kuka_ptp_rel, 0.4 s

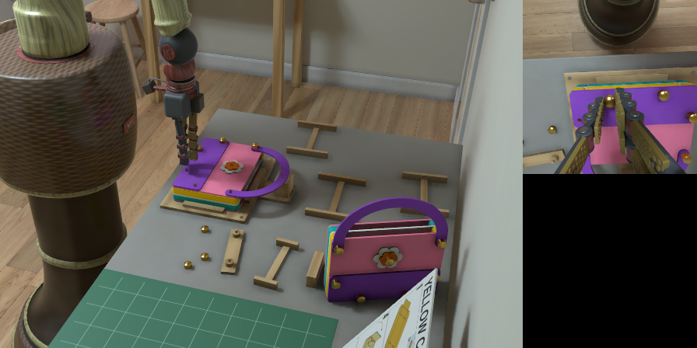R joints 12 9 52 110 0 9 -11, 385 -77 101, 0 0 -100, 1 100 0, 15. Torso joints 357. Base. Camera 926 -1307 973, -23 79 -57, 96 28 0

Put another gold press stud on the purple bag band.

PTP_REL {A1 0.45, A2 1.44, A3 0.55, A4 -1.13, A5 -0.02, A6 -0.86, A7 -0.43}
GRIP(0.0)
